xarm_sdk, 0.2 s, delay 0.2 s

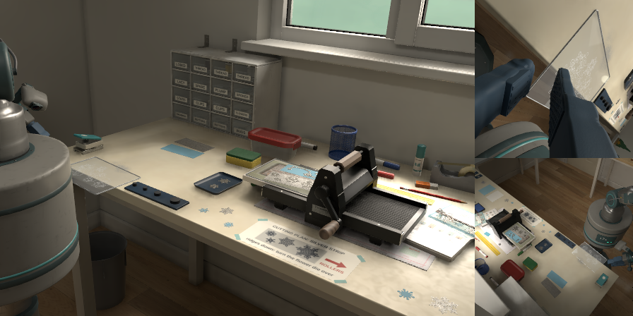R 363 26 46, -2 -69 -72, -1 -72 69, 21. Base. Camera -864 -586 558, 93 5 -38, 7 -100 4
arm.set_servo_cartesian([363.2, 26.5, 45.5, 136.1, 0.4, -1.3])
arm.set_gripper_position(198)
base.move(0.0, 0.0, 0.0)

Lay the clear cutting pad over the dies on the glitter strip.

arm.set_servo_cartesian([339.3, 34.3, 32.5, 113.4, 0.8, -1.1])
arm.set_gripper_position(201)
base.move(0.2, 0.2, 0.0)
